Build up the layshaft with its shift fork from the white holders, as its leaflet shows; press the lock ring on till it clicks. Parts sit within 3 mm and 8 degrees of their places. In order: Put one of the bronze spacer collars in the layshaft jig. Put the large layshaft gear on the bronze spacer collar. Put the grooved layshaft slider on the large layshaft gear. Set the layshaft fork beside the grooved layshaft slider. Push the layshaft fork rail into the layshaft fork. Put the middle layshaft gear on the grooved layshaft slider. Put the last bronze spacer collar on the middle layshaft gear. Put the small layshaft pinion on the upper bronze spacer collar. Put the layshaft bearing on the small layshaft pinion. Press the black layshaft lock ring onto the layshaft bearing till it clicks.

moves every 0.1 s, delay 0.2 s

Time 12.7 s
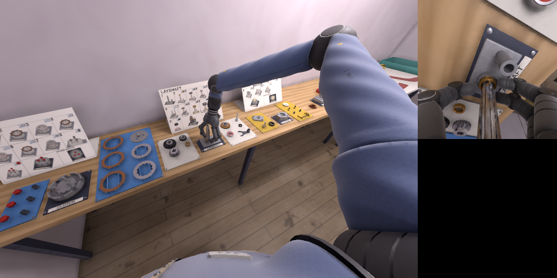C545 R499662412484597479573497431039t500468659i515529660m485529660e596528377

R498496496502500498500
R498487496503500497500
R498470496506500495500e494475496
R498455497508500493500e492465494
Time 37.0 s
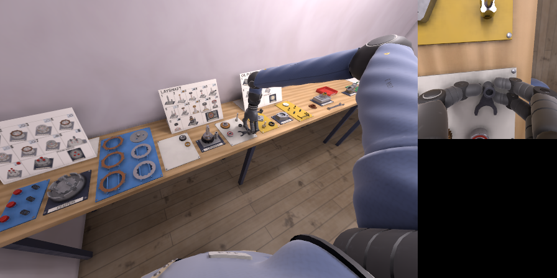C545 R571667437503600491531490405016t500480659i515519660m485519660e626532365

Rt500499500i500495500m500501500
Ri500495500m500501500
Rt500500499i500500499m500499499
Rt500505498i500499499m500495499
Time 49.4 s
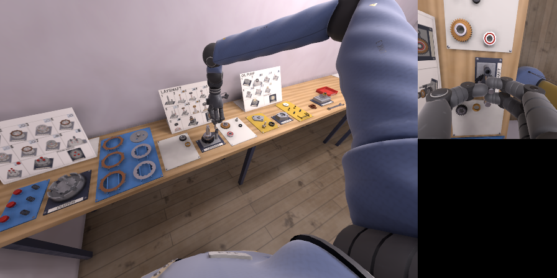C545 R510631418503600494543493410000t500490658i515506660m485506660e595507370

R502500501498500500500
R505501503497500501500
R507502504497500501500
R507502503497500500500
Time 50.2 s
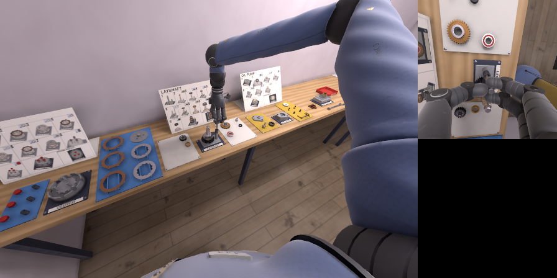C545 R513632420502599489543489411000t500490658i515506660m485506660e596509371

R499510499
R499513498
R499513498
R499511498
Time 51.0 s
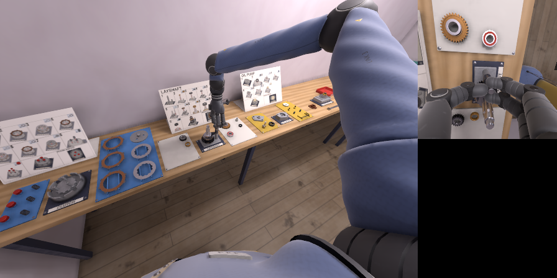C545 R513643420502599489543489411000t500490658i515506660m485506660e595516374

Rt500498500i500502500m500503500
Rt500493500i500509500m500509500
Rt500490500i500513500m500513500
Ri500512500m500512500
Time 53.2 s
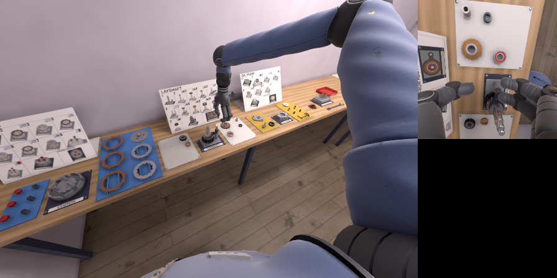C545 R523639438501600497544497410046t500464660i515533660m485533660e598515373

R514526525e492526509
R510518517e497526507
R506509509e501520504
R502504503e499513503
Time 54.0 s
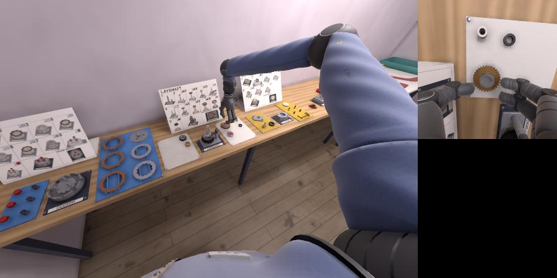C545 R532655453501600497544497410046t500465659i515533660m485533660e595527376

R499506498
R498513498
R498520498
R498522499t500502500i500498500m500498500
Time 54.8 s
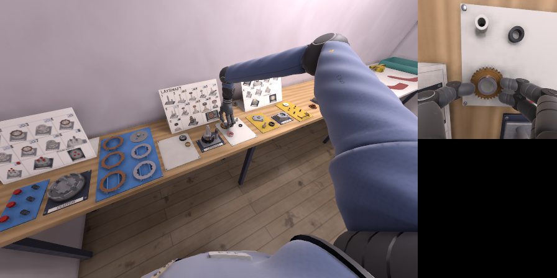C545 R532665453501600497544497410043t500466659i515532660m485532660e594533378

hold
Rt500504500i500496500m500496500
Rt500505500i500495500m500495500
Ri500495500m500495500
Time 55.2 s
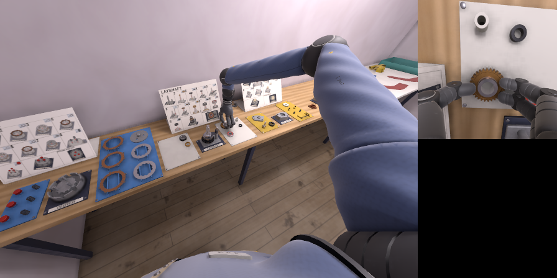C545 R531666453501600498544498410041t500467658i515531660m485531660e595534378

Rt500503501i500495500m500495500
Rt500502501i500495500m500495500
Rt500497501i500495500m500495500
Rt500498501i500499500m500499500
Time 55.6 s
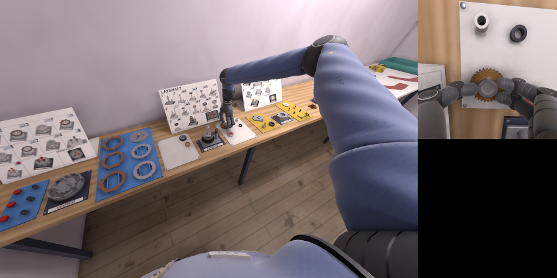C545 R532666453501600498544498410031t500471658i515525660m485525660e595534378

Rt500505498i500495498m500496498
Rt500513495i500491496m500491496
Rt500517492i500487493m500487493
Ri500487494m500487494
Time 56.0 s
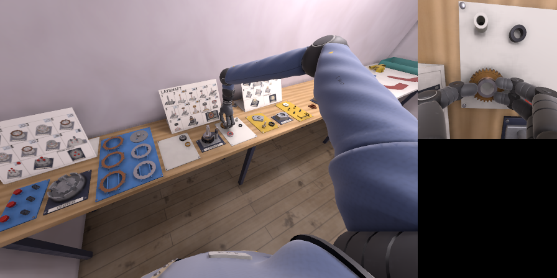C545 R532666453501600498544498410029t500472657i515524660m485523660e595534378

Rt500517493i500485494m500485494
hold
Rm500485493
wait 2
R499493498
R499484497
R495468493
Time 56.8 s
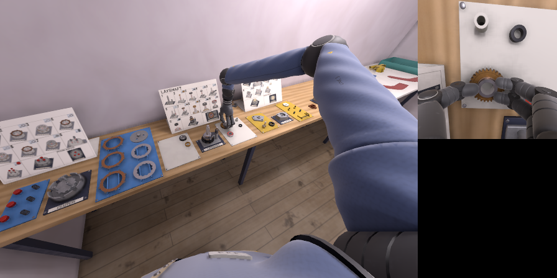C545 R532666453501600497544497410027t500473658i515524660m485523660e594534378

R489455486i500484492
R481451476e501472494
R475454469
R472457465500499499500
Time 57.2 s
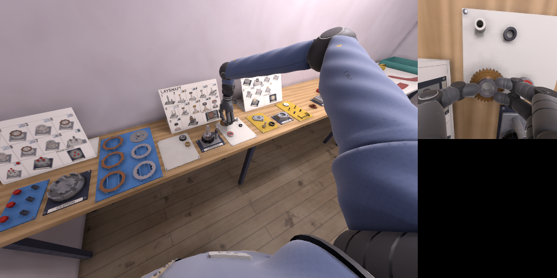C545 R529653449501600498544498410027t500473658i515524661m485523660e597524375

R471459464
R471460463
R471460462
R469467460e493481496
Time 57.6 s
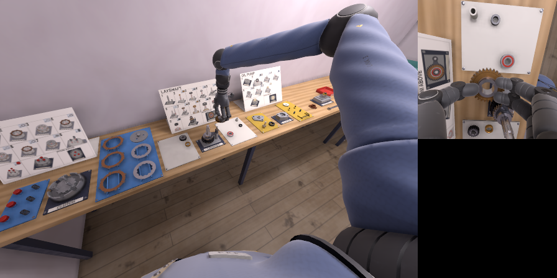C545 R519638437502600499544498410027t500473658i515524661m485523660e598516373

R467476458e485472495
R469489461e483479497
R474499467e487493501
R485508479e493505504
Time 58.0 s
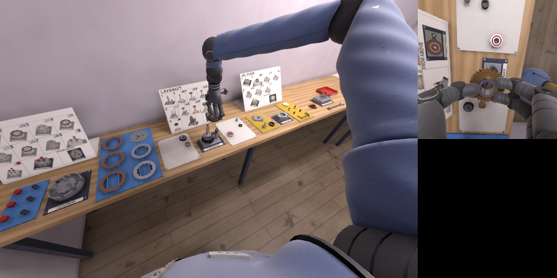C545 R507625421501600499544498410027t500473658i515524661m485523660e595506370

R493509491
R498506497
hold
hold
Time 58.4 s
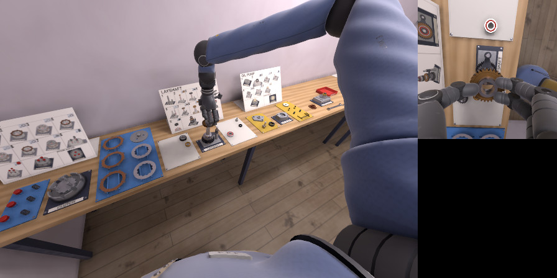C545 R500628412502600498544498410027t500473658i515524661m485523660e592505371

hold
R498504499
R498511499
R499516499
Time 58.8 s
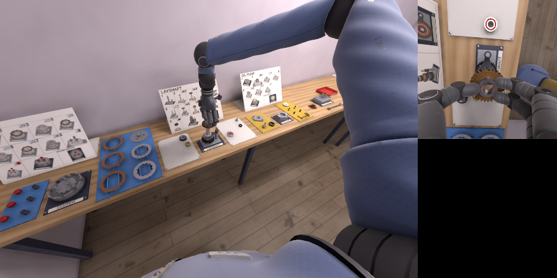C545 R500628412501600498544497410027t500473658i515524661m485523660e592505371

R499517499
R499515498
R499512498
R499510499
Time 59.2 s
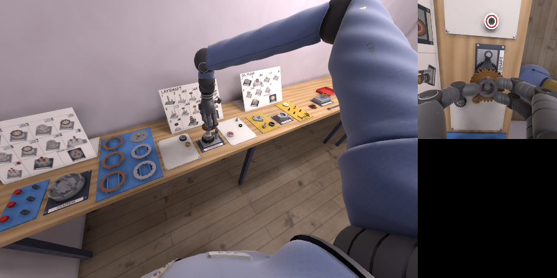C545 R500635412501600498544497410027t500473658i515524661m485523660e591509372

R499511499
R499513499e498509503
R499514499e499509503
R500513498e499509503
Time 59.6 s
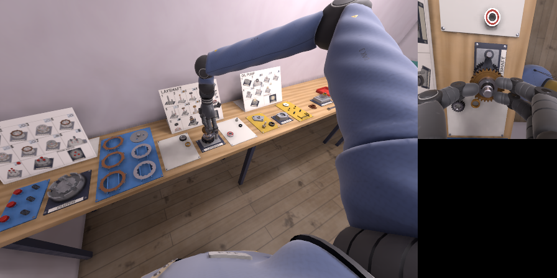C545 R500641412501600498544497410027t500473658i515524661m485523660e591513374

R500510498t500512495i500488494m500488495
Rt500504498i500496498m500496498
Rt500499500i500501500m500501500
R499498499t500498500i500502500m500503500
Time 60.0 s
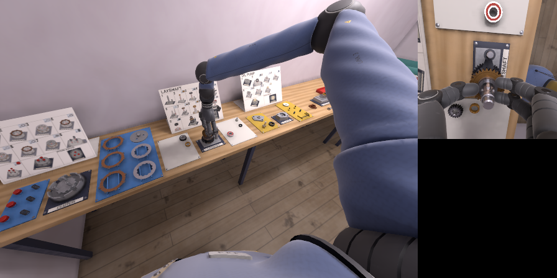C545 R500647412501600498544497410027t500473658i515524661m485523660e590516375

Rt500497500i500504500m500504500
Rt500496500i500505500m500505500
Rt500493500i500508500m500508500
Rt500496500i500506499
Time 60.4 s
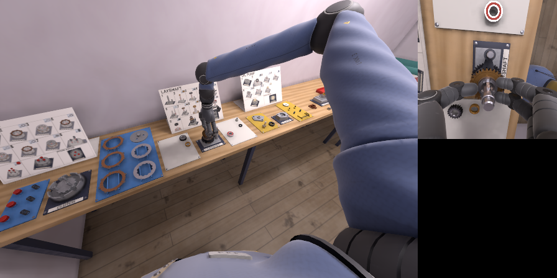C545 R500647412501600498544497410033t500470658i515526661m485526661e590516375

hold
Rm500501499
R499493499
R499485499
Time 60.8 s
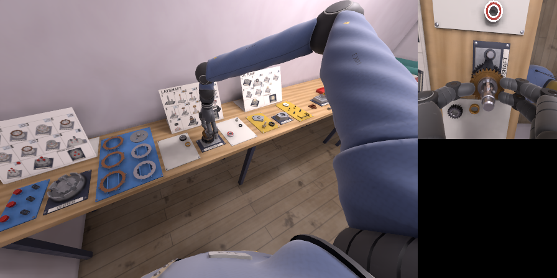C545 R500647412501600498544497410044t500466658i515532660m485532661e590516375

R500471499
R499460498500501500500t500501500i500499500m500499500
R491461497500505500500
R481473496500510500500
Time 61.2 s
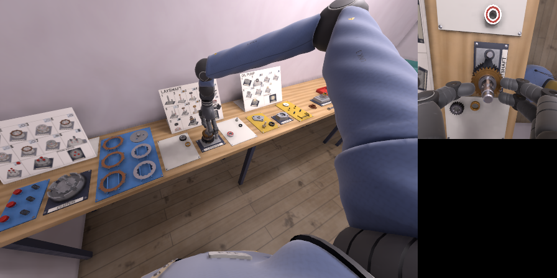C545 R500639412501600498544498410044t500466658i515533660m485532660e592510373

R470498494499517500500i500499500e477505507
R462522493499523500500
R457537491500526499500
R458539491500526499500
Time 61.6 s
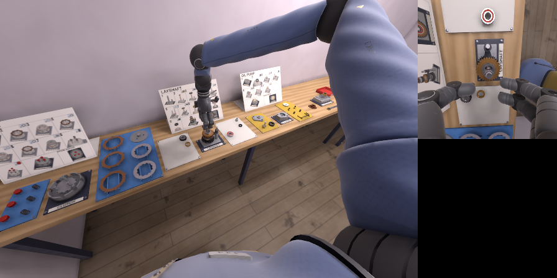C545 R493631411500600498531498405043t500466658i515532660m485531660e587508374

R460535491500524500500
R465531492501521501500
R472524493501516501500
R481517495501512500500e483517505
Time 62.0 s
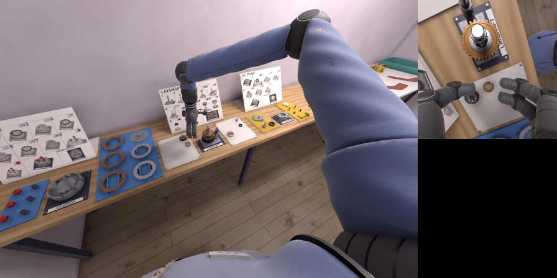C545 R476647407501600497495497400042t500467658i515532660m485531660e573522379

R489508497500507500500e490507502
R495503498e496504501
hold
hold
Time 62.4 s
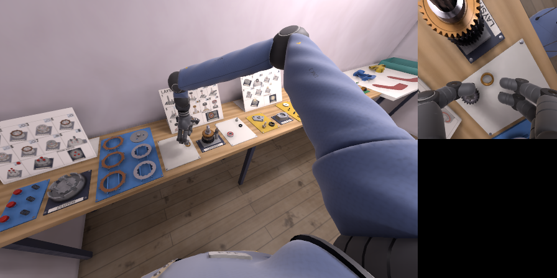C545 R468655406500600497476497403042t500467658i515532660m485531660e565529382

hold
R499507499
R498515498501500500500
R499524498
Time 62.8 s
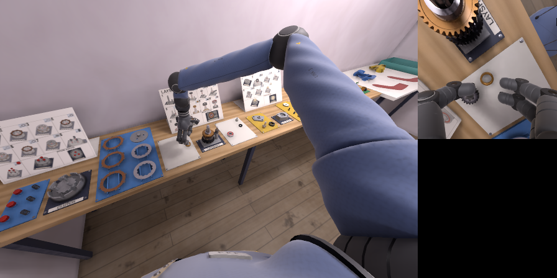C545 R467655406499600497476497403042t500467658i515532660m485531660e565530382

R499525498t500501500
R500522498t500503500i500498500m500498500
R499513499
R500506499t500503499i500498499
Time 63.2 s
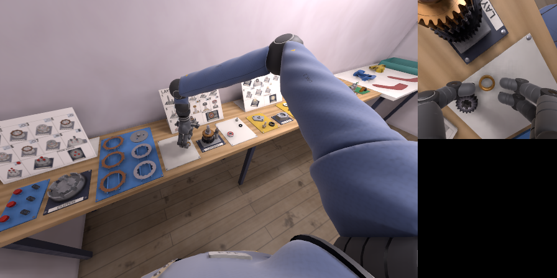C545 R467664405500600497476497403042t500467658i515532660m485531660e564535383

Rt500499500i500500501m500500501
Rt500500501i500500501
Rt500503501i500496500m500496500
R499499499t500505501i500495500m500495500
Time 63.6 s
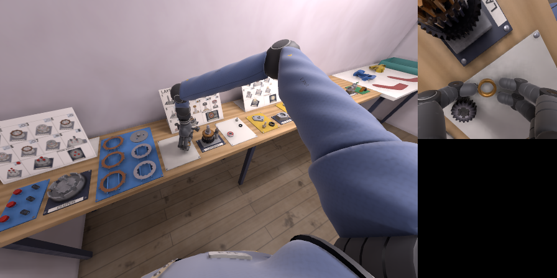C545 R467668405499600498476498403037t500470658i515530660m485530660e564538383

Ri500495500m500495500
Rt500503500i500495500m500495500
Rt500502500i500495500m500495500
Rt500498500i500495500m500499500
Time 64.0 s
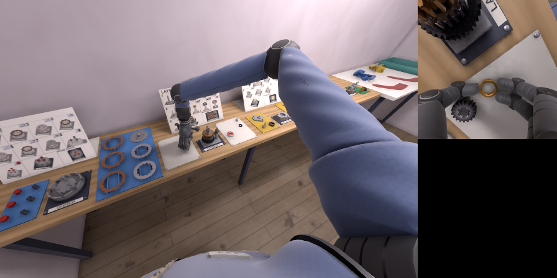C545 R467668405499600498476498403029t500473659i515525660m485525660e564538383

Rt500502498i500497498m500497498
Rt500507496i500495497m500494497
Rt500512494i500493495m500491495
Ri500492496m500492496
Rt500511495i500490496m500490496
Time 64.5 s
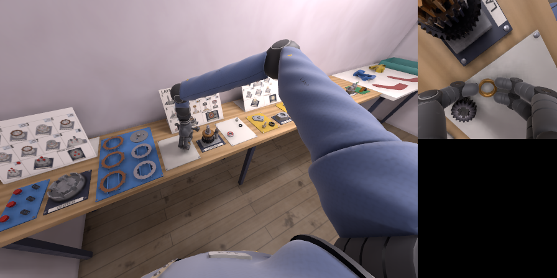C545 R467668405499600498476498403027t500473658i515522660m485523660e564538383

Rt500511496
hold
R499497499
R499491499
R500483499
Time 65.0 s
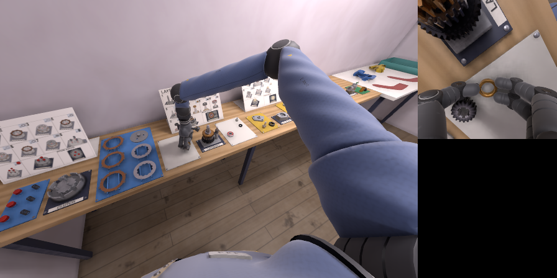C545 R467668405499600498476498403026t500474658i515523660m485523660e564538383

R504470500500499500500e507481497
R510458501500497500500e513473495
R520451503500494500500e520469493
R529452504499491500500e528469491
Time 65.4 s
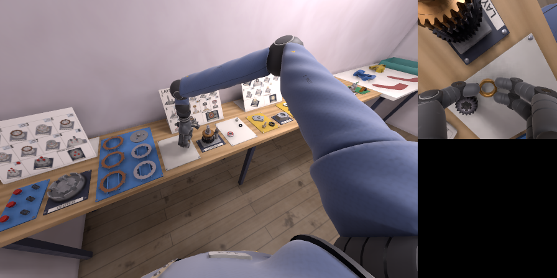C545 R468662405499600498476498403025t500475658i515523660m485523660e565534382

R533452506500489500500
R534453506500489499500
R536455506500489499500
R537461506499489499500
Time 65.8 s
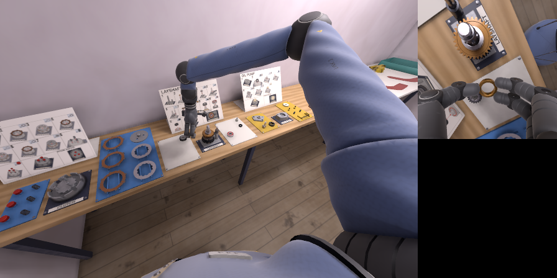C545 R479642408499600498488498401025t500475658i515523660m485523660e577520379

R537478506499489499500e528484488
R534495506500489500500
R521506503500493500500
R508509501500497499500
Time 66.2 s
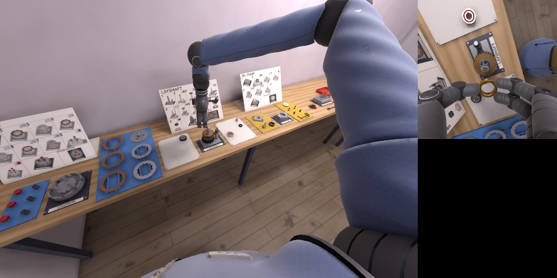C545 R494627411500600498504498400025t500475658i515523660m485523660e590509373

R500506499
hold
hold
R500498499
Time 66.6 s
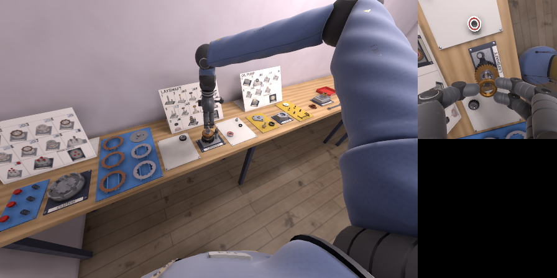C545 R500631412500600498511498401025t500475658i515523660m485523660e594510372

hold
hold
R499505499
R499512500
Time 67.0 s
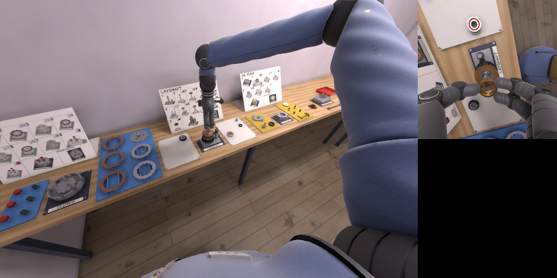C545 R500630412500600498511498401025t500475658i515523660m485523660e594510372

R499518500
R499520499
R499519498
R499516498
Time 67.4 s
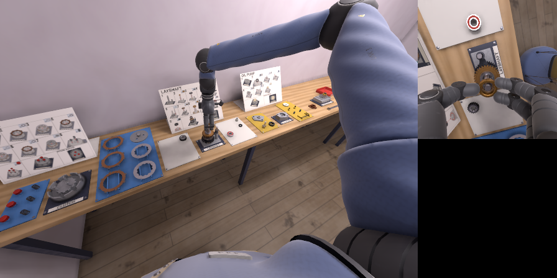C545 R500635412500600498511498401025t500475658i515523660m485523660e593513373

R499513499
R500510499t500508497i500492496m500492497e499506502
Rt500503499i500497499m500497499
Rt500499500i500501500m500501500
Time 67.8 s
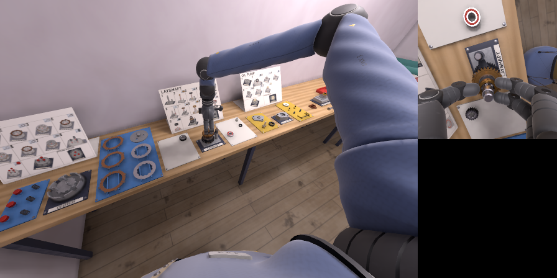C545 R500643412500600498511498401025t500475658i515523660m485523660e593518375

R499498499t500498500i500502500m500502500
Rt500497500i500504500m500504500
Rt500496500i500505500m500505500
Rt500495500i500506500m500506500
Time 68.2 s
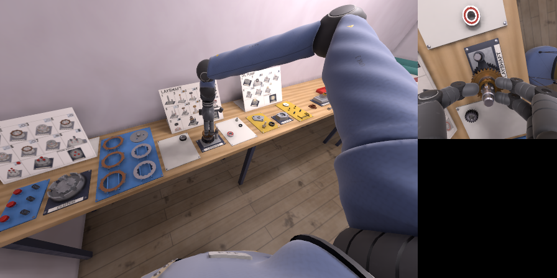C545 R500644412500600498511498401029t500473658i515524660m485524660e593518375

Rt500497500
hold
R499498499
R499491499
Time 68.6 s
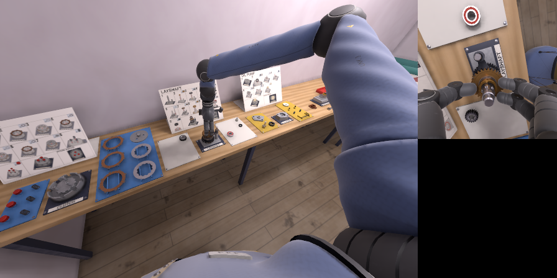C545 R500644412500600498511498401039t500468658i515530660m485530660e593518375

R499482499
R499468498
R497459499t500498501i500502500m500502500
R483472501500496500500t500493505i500507504m500507504e485485499
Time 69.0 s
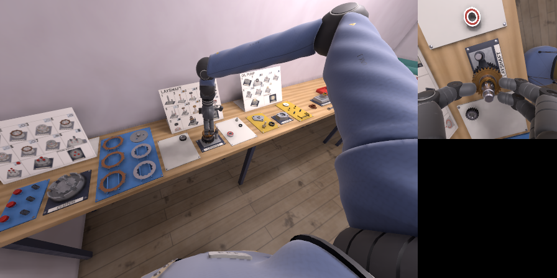C545 R500641412500600498511498401040t500468658i515530660m485531660e593516374

R465494504499492500500
R454516506499490499500
R450529507500489500500
R451534506501488500500
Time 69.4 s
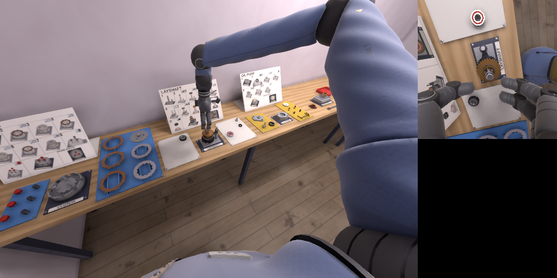C545 R490632414500600497518497402052t500462663i515536664m485537664e581512376

R452534505501488500500e449522511
R454532504501489501500e450522509
R458529504501491501500e456521506
R468522503501493501500
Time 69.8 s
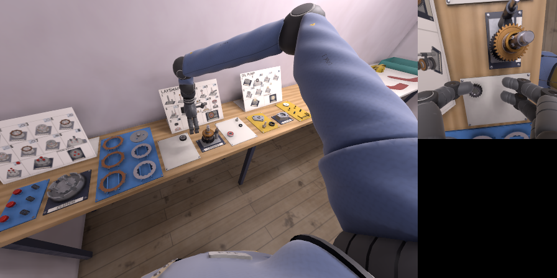C545 R471646416501600497534496406053t500461663i515537664m485537664e560520380

R477515502501494501500
R488508501
hold
R499499500
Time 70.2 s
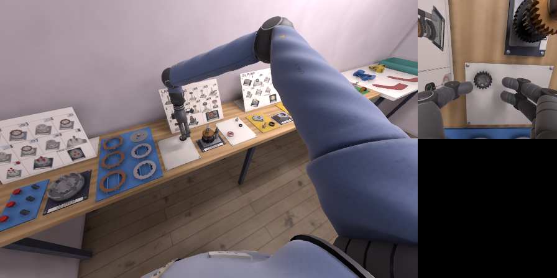C545 R459654418501600497543497410053t500461663i515537664m485537664e551524381

hold
hold
hold
R499506501
R498515502
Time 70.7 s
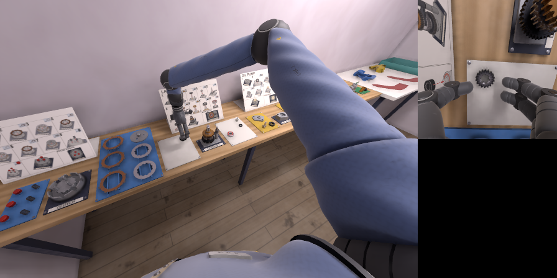C545 R458655418501600497544497410053t500461663i515537664m485537664e550525381

R498523502
R498525500t500502497i500498497m500498497
R499521499t500503498i500499500m500498500
R499514499t500501498i500501500m500500501
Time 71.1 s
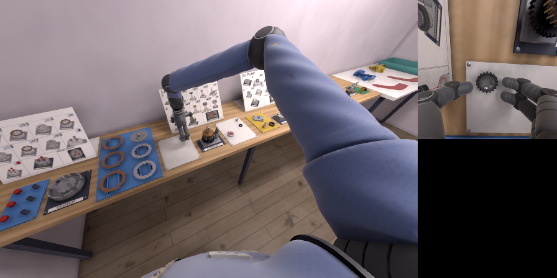C545 R458664419501600497544497410053t500462663i515537664m485537664e548531382

Rt500502499i500499500m500499500
R500502498t500504499i500496499m500497499
Rt500509498i500492498m500493498
R499501499t500513496i500489497m500489497
